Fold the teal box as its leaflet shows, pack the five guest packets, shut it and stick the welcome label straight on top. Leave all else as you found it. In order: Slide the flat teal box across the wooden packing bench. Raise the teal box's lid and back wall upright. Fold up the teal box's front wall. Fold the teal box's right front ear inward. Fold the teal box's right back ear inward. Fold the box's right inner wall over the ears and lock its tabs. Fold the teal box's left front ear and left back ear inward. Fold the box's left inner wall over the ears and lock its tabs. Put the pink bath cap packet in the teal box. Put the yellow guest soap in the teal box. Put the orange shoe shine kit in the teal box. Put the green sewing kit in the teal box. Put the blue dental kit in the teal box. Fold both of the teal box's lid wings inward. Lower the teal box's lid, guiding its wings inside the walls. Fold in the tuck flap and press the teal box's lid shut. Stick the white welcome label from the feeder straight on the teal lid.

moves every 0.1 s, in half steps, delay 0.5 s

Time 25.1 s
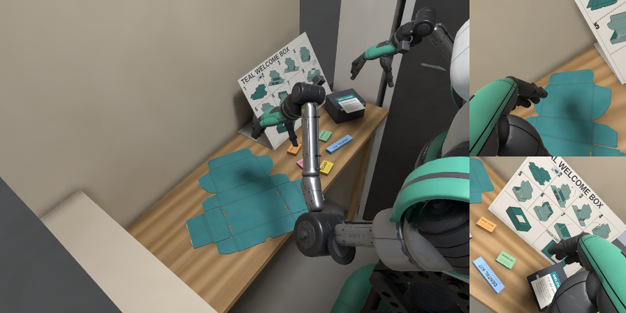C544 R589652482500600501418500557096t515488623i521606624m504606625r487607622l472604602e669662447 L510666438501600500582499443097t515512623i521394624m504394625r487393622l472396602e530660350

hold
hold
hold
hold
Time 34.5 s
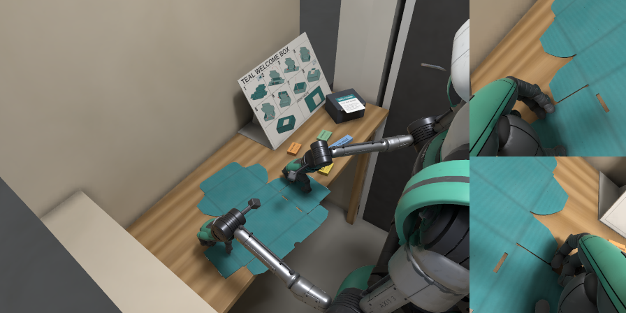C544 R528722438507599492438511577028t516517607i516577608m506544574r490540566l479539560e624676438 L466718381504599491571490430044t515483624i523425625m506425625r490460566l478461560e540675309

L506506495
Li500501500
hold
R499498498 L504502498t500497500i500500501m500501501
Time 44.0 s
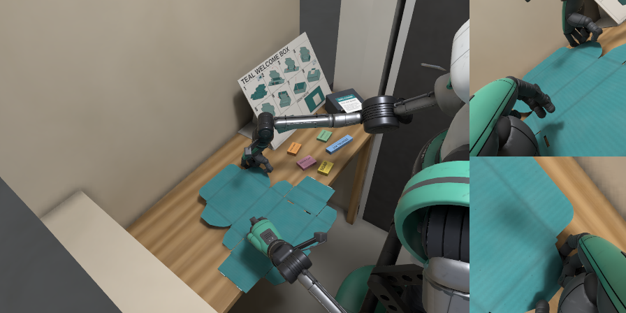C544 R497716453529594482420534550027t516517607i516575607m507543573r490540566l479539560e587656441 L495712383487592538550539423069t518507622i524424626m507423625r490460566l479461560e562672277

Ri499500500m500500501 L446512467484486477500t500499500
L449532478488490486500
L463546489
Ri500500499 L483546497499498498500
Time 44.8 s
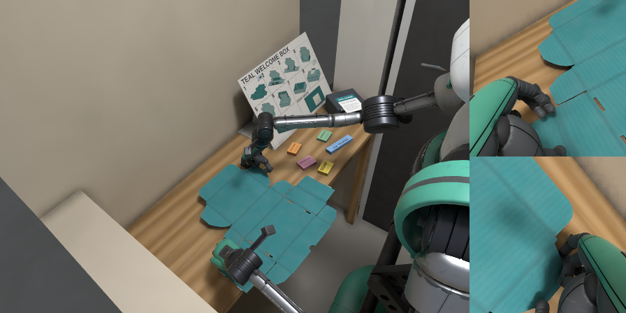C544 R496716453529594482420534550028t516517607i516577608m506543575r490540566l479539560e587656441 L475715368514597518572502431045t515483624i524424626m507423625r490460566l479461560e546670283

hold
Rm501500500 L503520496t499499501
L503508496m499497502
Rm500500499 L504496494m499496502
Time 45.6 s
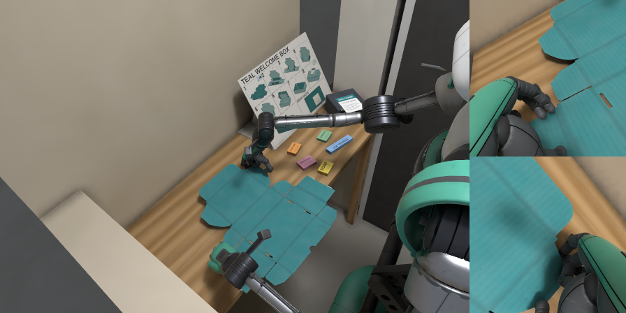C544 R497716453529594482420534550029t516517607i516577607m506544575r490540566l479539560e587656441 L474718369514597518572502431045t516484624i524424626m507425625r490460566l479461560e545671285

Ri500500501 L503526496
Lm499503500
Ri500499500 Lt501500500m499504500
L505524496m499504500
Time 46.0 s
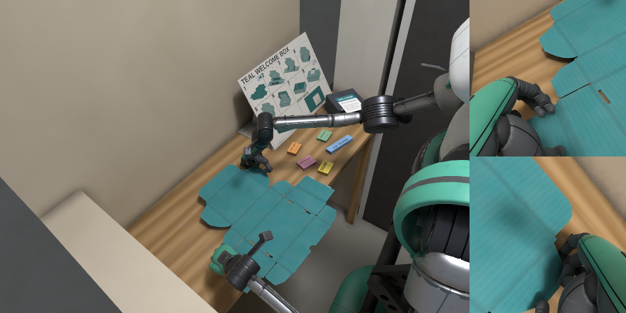C544 R496716453529594482420534550029t516517607i516577607m506544574r490540566l479539560e587656441 L475718366514597518573502432047t515483625i524424626m506420627r490460566l479461560e546670283

Lm499505500
R497496495500498500500m500500501 Lm499505500
R499488485500494500500 Lm499506500
R503474479501484502500
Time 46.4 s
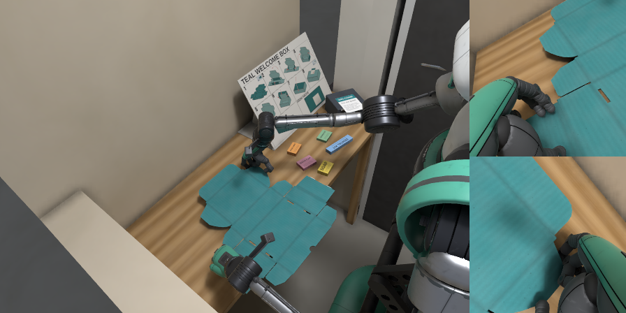C544 R497716453529594482420534550029t516517607i516577608m506544574r490540566l479539560e587656441 L475718366513597519573504432047t515484625i524424626m506420626r490460566l479461560e547670283

R511460481502472504500 Lm499506500
R517452485502462508500e536508533 Lm499507500
R519450484501460511500 Lt501498500
R518456482496458511500 Lt501497500
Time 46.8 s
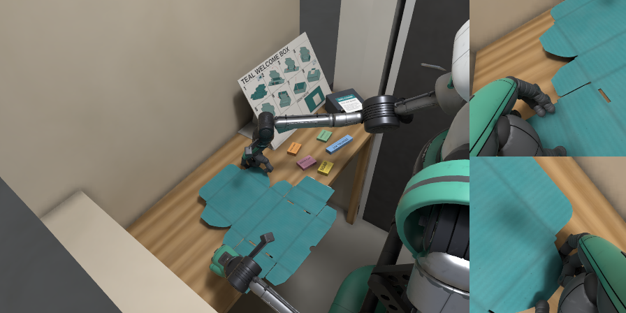C544 R497715453529594482420534549028t516517607i516577608m506543574r490540566l479539560e587656441 L475718366513597518573504431047t515484624i524424626m507420625r490460566l479461560e547670283

R517464480492458511500i501496498m500501500
R517470480490460512500i501495498 Lt502496500m499506500
R516472479487460511500i501494498 Lt502495500
R517476476487458511500i501494498
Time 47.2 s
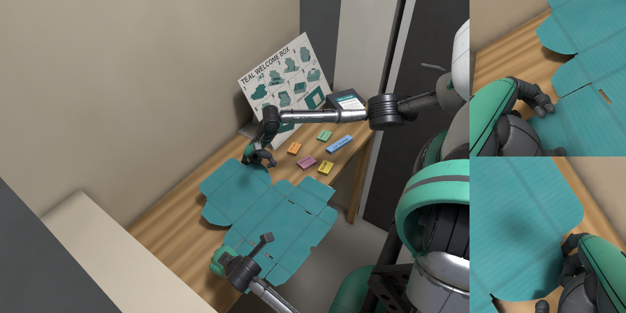C544 R500707451528596490411529534030t516517607i516580609m506543574r490540566l479539560e592657445 L475718366513597518573503431048t514485624i524424626m507422625r490460566l479461560e547670283

R516478474487456511500i501494498 Lt503494500
R517480471487456509500i501495498 Lt504493500m499503500
R515486466486456507500m499500502
R513490463487456506500 Lt504492500
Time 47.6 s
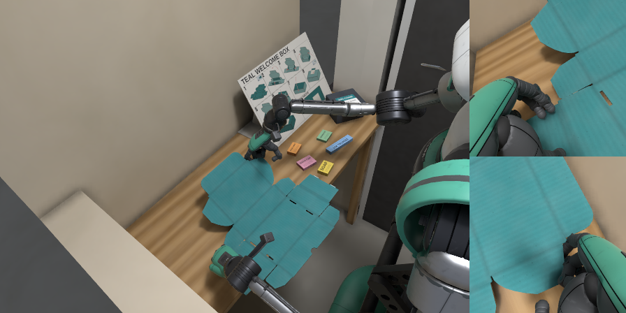C544 R503700449521597493403522509030t516517607i516580608m506544573r490540566l479539560e599659451 L475718366513598518573503431048t513486624i524424626m506424625r490460566l479461560e547670283

R511494459487456504500i500500499 Lm500502501
R511498459487456504500i500502500 Lt504493500
R509496464487458504500i500503501m501500501 Lm500502501
R511494463489458505500i500503501
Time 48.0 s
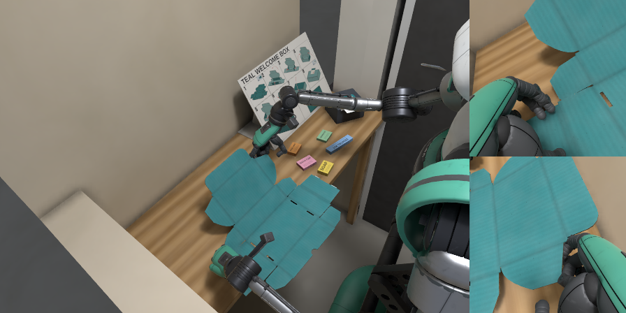C544 R507694446515598489403513482027t516517607i516575607m506544574r490540566l479539560e605659454 L475718366513598518573503431047t513486624i524424626m506425625r490460566l479461560e547670283

R510496453491458504500i500503501m501500499 Lt503494499m499501501
R511502441495462503500m500500499
R509508436498468501500i499502501 Lt502495499
R508514434503476501500 Lt500498500
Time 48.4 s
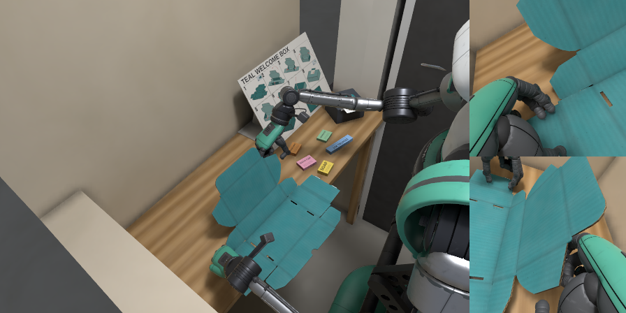C544 R510692439514598484411505454027t516517607i517574606m505544575r490540566l479539560e605660454 L475718366513598518573503431045t515483625i524424626m506424625r490460566l479461560e547670283

R506520439504484503500 Lt499499500m499499502
R501526444504492505500 Lt498500500
R499532449504496505500 Lt498501500m499498502
R494534452505498506500 Lt498502501
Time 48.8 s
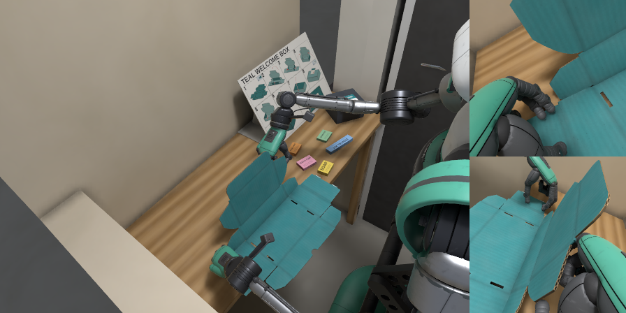C544 R513692429516597482427500432028t516517607i517577607m506544574r490540566l479539560e603660452 L475718366512598518573504432040t518479624i524424626m506425624r490460566l479461560e547670283

R491540455505498506500 Lt498502501
R486544458507500505500 Lt498503501m500497503
R481546467507500505500 Lt498504501
R481540476505500506500 Lt498505500m500496502
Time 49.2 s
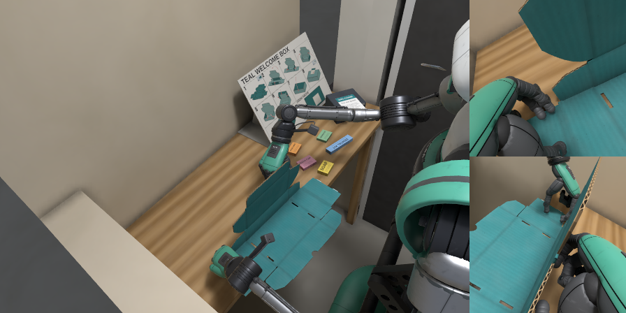C544 R514696418515598486434500425029t516517607i516577607m506544574r490540566l479539560e602662448 L475718366512597519573504432040t517479624i524424626m506425624r490460566l479461560e547671283

Lt497505500m500495502
Lt497506500m500494502
hold
Lt497507501m500493503
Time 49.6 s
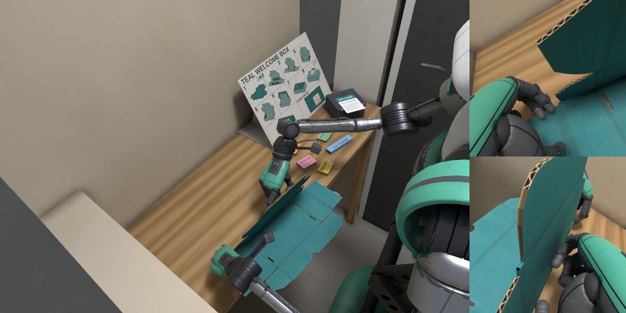C544 R512704409511599491434500425029t516517607i516577607m506544574r490540566l479539560e602665444 L475718366513597518573504432040t516479624i524424626m506425625r490460566l479461560e547670283

R497504499
R504510494500508500500 Lt497508501m500492503
R509518487502516499500 Lt497509501
R514526484502516499500 Lm500491503
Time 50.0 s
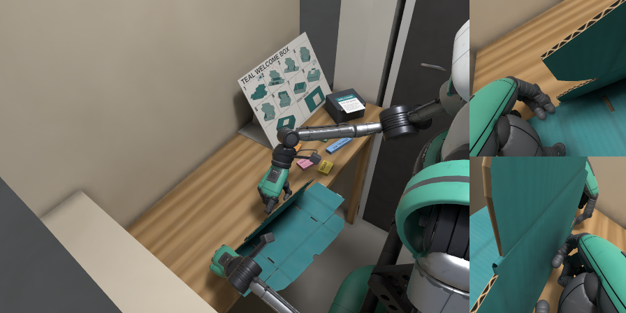C544 R510708407509599492434500424029t516517607i516577607m506544574r490540566l479539560e602666442 L475718366513597518573504432041t516480624i524424626m506426625r490460566l479461560e547671283

R514532484503510501500 Lt497510501
R512534488503506501500 Lt497511500m499490503
R508538494505502502500i499501502
R502538499 Lt498512500m499490502
R503532496
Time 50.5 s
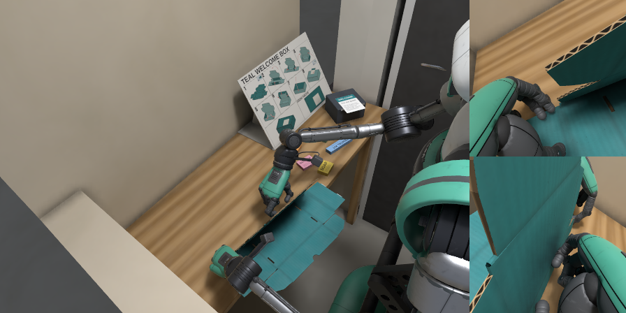C544 R511710406508599492429500429029t516517607i516577607m506544574r490540566l479539560e605669441 L475718366513597518573503432041t515480624i524424626m506426625r490460566l479461560e547671283

R505530496i499501503 Lm500489502
hold
Lm500488503
Rt502499500i499502504
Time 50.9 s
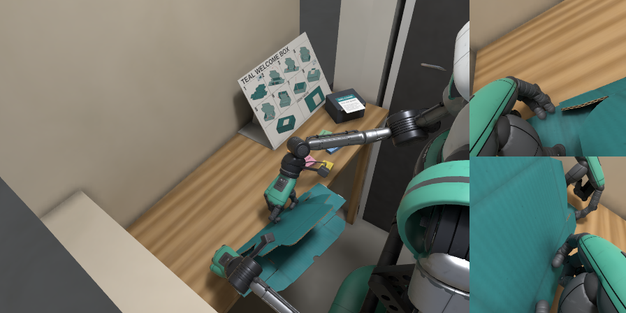C544 R513714403506600493427499432029t516517607i516577607m506544574r490540566l479539560e608670440 L475718366513597519573503432043t515482624i524424626m506425625r490460566l479461560e547671283

Ri499503504
hold
Lm500488503
Rt502499500i499504504
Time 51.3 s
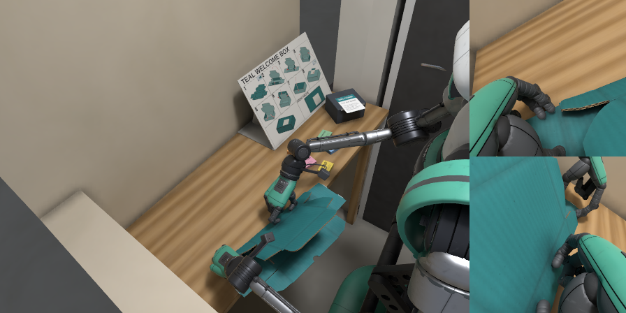C544 R513715403505600493427499432027t515517607i516576606m506544574r490540566l479539560e608671440 L475718366513597518573503432045t514483624i524424626m506424625r490460566l479461560e547670283

Lt499509501
Ri499505505
hold
Rt503499500 Lt500509500m500488502
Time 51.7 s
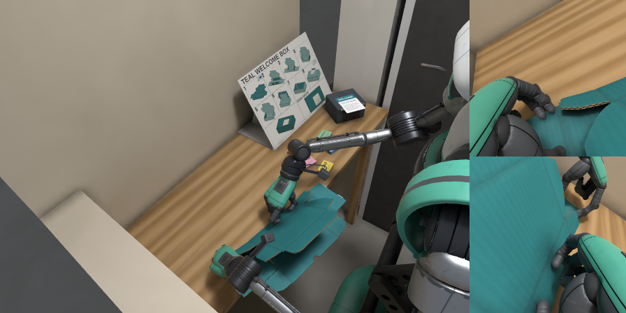C544 R513716403504600493427498432028t515517607i516576606m506544574r490540566l479539560e608671440 L475718366513597518573503432045t514483624i524424626m506424625r490460566l479461560e547670283

Ri499506505
hold
hold
Ri498507504
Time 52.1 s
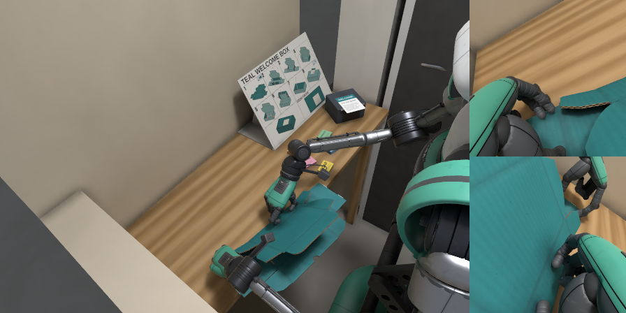C544 R513716403504600493427498432028t515517607i516576607m506544574r490540566l479539560e608671440 L475718366513598518573503432045t515483625i524424626m506423625r490460566l479461560e547670283

Rt501499500i499507504 Lm500489503
hold
Rt500499500 Lm500490503
hold
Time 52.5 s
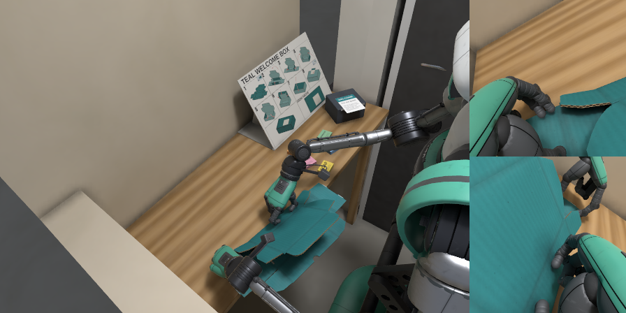C544 R513716403504600493427498432028t517517607i516576607m506544574r490540566l479539560e609671440 L475718366513598518573503432046t515484624i524424626m506422625r490460566l479461560e547670283

hold
Ri499507503
Rt500499500 Lt499507501
Rt499499500
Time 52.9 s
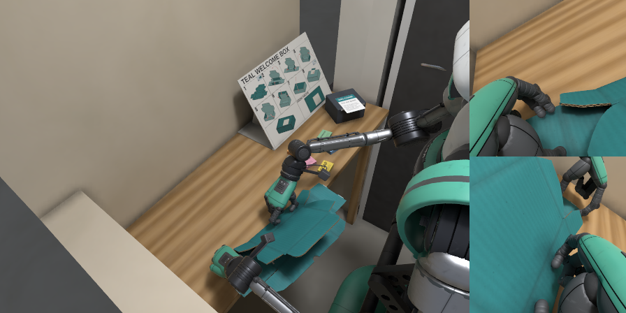C544 R513716403504600493427498432028t517517607i516576608m506544574r490540566l479539560e609671440 L475718366513598518573503432047t515484624i524424626m506422625r490460566l479461560e547670283

Lt499506501
Rt499500500 Lt499506500m500491503
hold
hold
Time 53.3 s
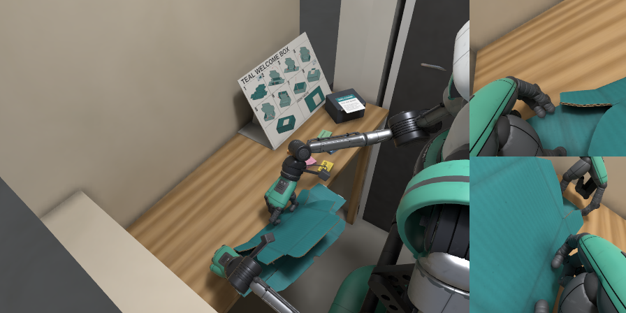C544 R513716403504600493427498432028t517517607i516577608m506544574r490540566l479539560e609671440 L475718366512598518573504432047t515485624i524424626m507422625r490460566l479461560e547670283

hold
Lt499505500
Lm499491502
Lt499504500
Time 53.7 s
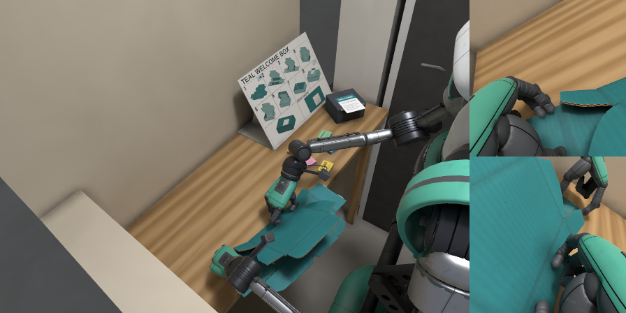C544 R513716403504600493427498432029t516516607i516577607m506544574r490540566l479539560e609671440 L475718366513598518573503432047t515484625i524424626m507422626r490460566l479461560e547670283

hold
Lm499492502
R501516497 Lt500504500
Lt500503500
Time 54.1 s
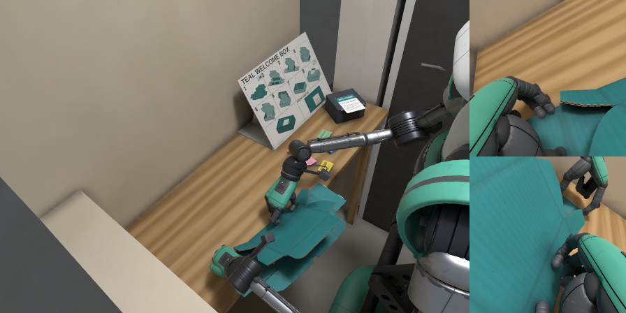C544 R513716403504600493427498432029t516516607i516577607m506544574r490540566l479539560e609671440 L475718366512598518573504432047t515485625i524424626m507423626r490460566l479461560e547670283

R501512497
R502496495499500494500 Lm500493503
R503476492498500492500
R503456492496502493500 Lt501502501
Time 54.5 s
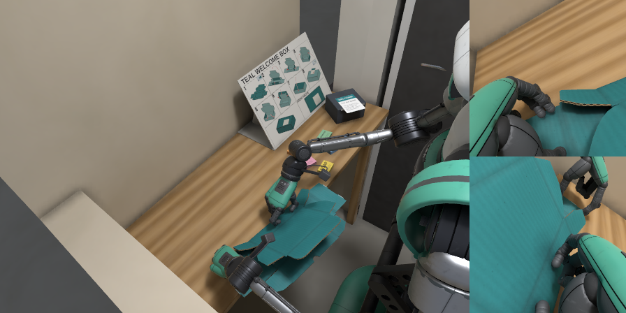C544 R513716403504600493427498432029t516516607i516577607m506544574r490540566l479539560e609671440 L475718366512598518573504432047t515484624i524424626m506422625r490460566l479461560e547670283

R505444493496500493500i500501501
R512438501495500494500i500499500 Lt501501501
R514440511495500494500i501497499
R516450537494500492500i501496498 Lm499494502
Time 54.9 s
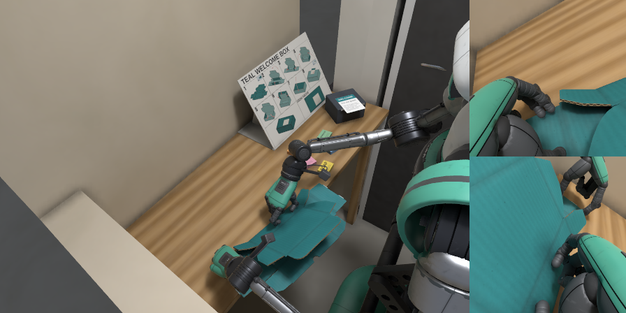C544 R514716403506600492427499432030t516516607i516579609m506544574r490540566l479539560e609671440 L475718366512598518573504432047t514485624i524424626m506422625r490460566l479461560e547671283

R514458556492500493500i501496498 Lt502501500
R510464571492502493500i500497498
R505468573493506495500i500498499
R502482577496514495500 Lt502500500
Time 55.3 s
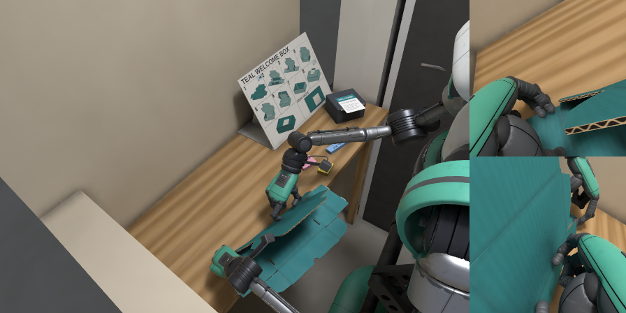C544 R516704402510599489426500432032t516516607i515582611m506544574r490540566l479539560e608669443 L475718366513597518573504432047t514484625i524424626m507422626r490460566l479461560e547670283

R502498577498522496500 Lm498494502
R504512576502530499500 Lm498495502
R511520573505536502500
R525518559507540501500 Lt503499501
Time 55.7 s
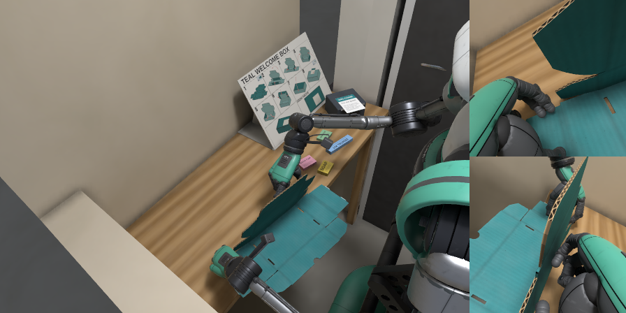C544 R520696411513598485426500433030t516516607i516578608m506544574r490540566l479539560e610667447 L475718366513597518573503431047t514485624i524424626m507422626r490460566l479461560e547670283

R538512546507540501500
R547504537507538501500
R552504533507538501500 Lt504498500
R553504532506540499500 Lm499496502
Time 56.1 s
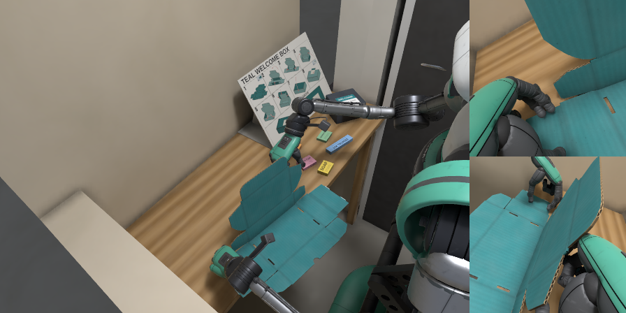C544 R521694426513597481417500444029t516516607i516577608m506544574r490540566l479539560e615665452 L475718366512597518573504431047t514485624i524424626m507422625r490460566l479461560e547670283

R556504524506538499500
R565502497510530502500
R574502466513522500500
R577502435515512499500 Lm499496502
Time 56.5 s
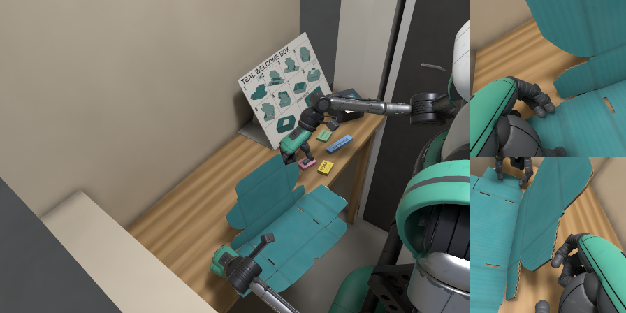C544 R528696436506598483405500468029t516516607i516577608m506544574r490540566l479539560e629666454 L475718366513597518573503431047t514484625i524424626m506422626r490460566l479461560e547670283

R571500423515504499500 Lt502498500
R562502423515500499500
R547500437513500498500 Lm498497502
R526500463 Lt501498500
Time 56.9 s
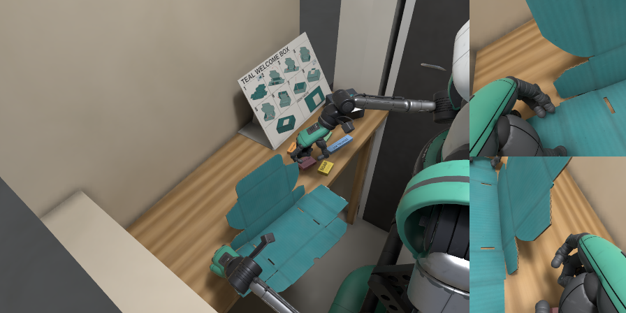C544 R542697439500599488400499495029t516516607i516577608m506544574r490540566l479539560e651665453 L475718366512597518573504431046t516484624i524424626m506422625r490460566l479461560e547670283

hold
Lm499498502
R496502502
hold
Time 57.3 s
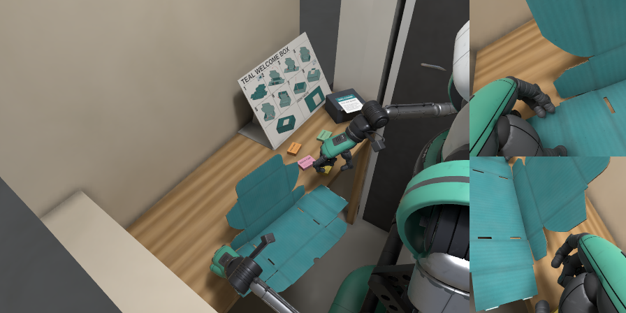C544 R555697427499600497400499499029t516516607i516577608m506544574r490540566l479539560e660663449 L475718366512597519573504431046t516483624i524424626m506422625r490460566l479461560e547670283

Rt501500501i500501502m500500501
Rt502495509i501507511m499501514
Rt502486515i503518516m499512534 Lt501497500
Rt499477515i503524513m499542547 Lm499498502
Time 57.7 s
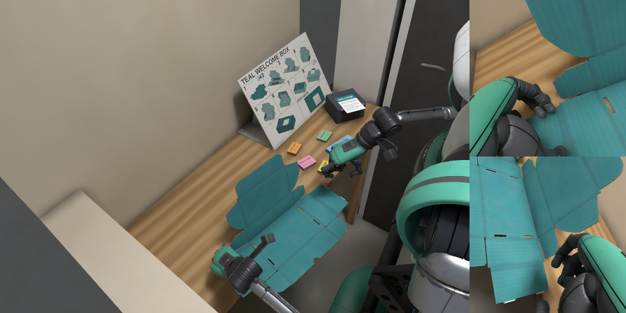C544 R559697422499600500400499499029t516516607i516577608m506544574r490540566l479539560e663663448 L475718366512597519573504431046t516484624i524424626m506422625r490460566l479461560e547670283

Rt497477508i506516506m501555536 Lt500497500
Rt500485502i506509500m501550517
Rt499494499m501526502
Rt500498499i502503499m501512499 Lm499499501
hold
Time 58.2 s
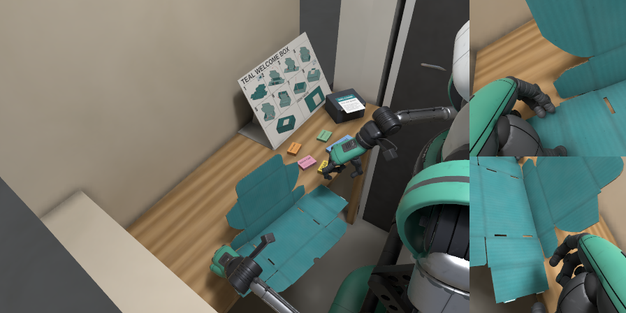C544 R559697422500600500400500499047t518508619i517591622m505548599r490540566l479539560e663663448 L475718366512597519573504431046t516484624i524424626m506422625r490460566l479461560e547670283

R506516490500502500500t499499500m500502500
R520538472501506502500
R538558455501512506500
R552564439502514513500
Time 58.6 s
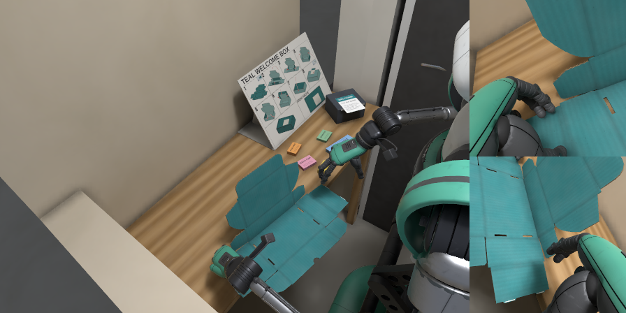C544 R559697422500600500400500499096t516489623i523604625m506602626r490540566l479539560e663663448 L475718366512597519573504431046t516484624i524424626m506422625r490460566l479461560e547670283

R562564432502516517500 Lt499496500m499500502
R567560427503518521500
R554548442502514517500 L504522498
R529528468 L504520498
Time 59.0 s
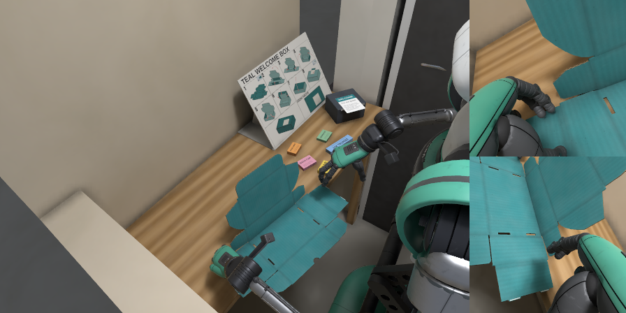C544 R561700420499600500400499501096t515488623i524606624m506606625r490540566l479539560e665663446 L475718366513597518573503431046t516484624i524424626m506422625r490460566l479461560e547670283

L504518498
R495502503502500499500
Lm499501501
hold
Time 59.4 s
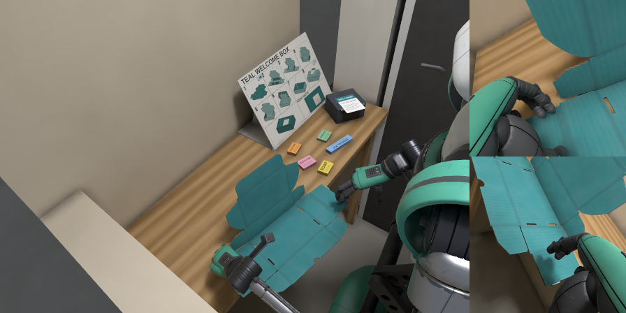C544 R572713407488599501401488512096t515488623i524606624m506606625r490540566l479539560e682659431 L475718366513597518573503431046t515484625i524424626m506422625r490460566l479461560e547670283

hold
hold
Lt499499499m500501501
R496500500
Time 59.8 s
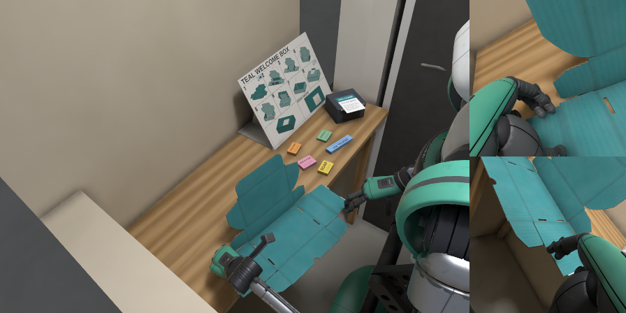C544 R576716403484599502402484514096t515488623i524606624m506606625r490540566l479539560e687656425 L475718366512597519573504432045t515483625i524424626m506423626r490460566l479461560e547670283

R496500500
hold
Lt499500500
hold
hold
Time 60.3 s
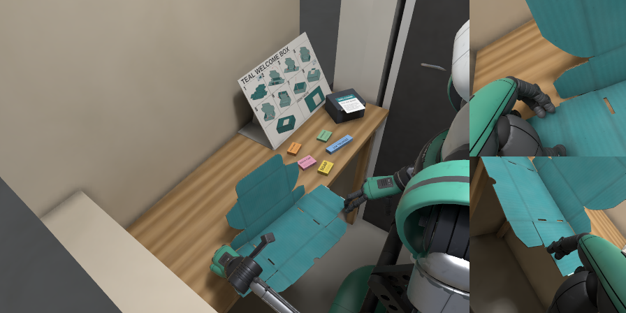C544 R576716403484599503402484514096t515488623i524606624m506606625r490540566l479539560e687656425 L475718366512597519573504432044t515482624i524424626m506423625r490460566l479461560e547670283

Lt499501501
hold
hold
Lt499502500m499501501
hold
Lt499503500
hold
hold
Lt500503501
Lt500504501
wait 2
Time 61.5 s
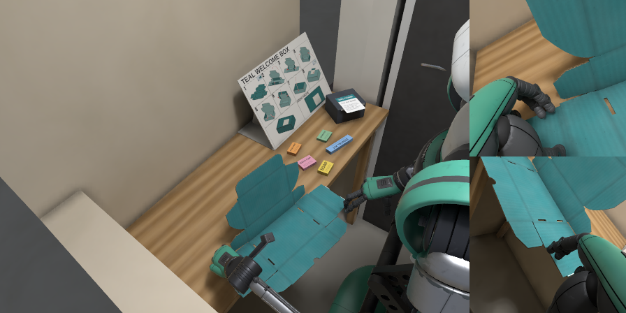C544 R575716403484599503402484514096t515488623i524606624m506606625r490540566l479539560e687657425 L475718366513597519573504432044t515482625i524424626m506423625r490460566l479461560e547670283

Lt500505500
hold
hold
Lt500505500
hold
hold
Lm500500501
hold
hold
hold
Lm499499501
hold
hold
hold
hold
hold
hold
Lt499505501
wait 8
